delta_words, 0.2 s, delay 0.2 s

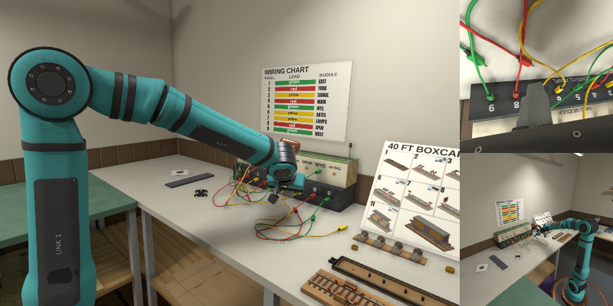R 208 338 876, 29 71 65, -91 0 41, 0. Camera 417, 0 21 98, 100 0 0

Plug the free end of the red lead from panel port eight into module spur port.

R right 11 down 20 away 9 ccw 1
